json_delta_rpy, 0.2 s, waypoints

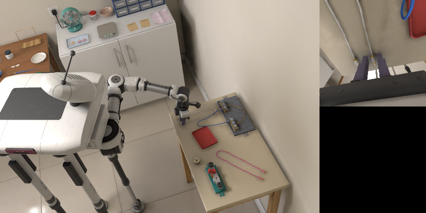R 529 334 19, -13 -5 -99, 37 -93 0, 22. Base. Camera 810 -920 1623, -20 64 -75, 98 12 -16

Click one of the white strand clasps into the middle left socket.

{"arm": {"position": {"x": -0.8, "y": -0.5, "z": -3.8}}}
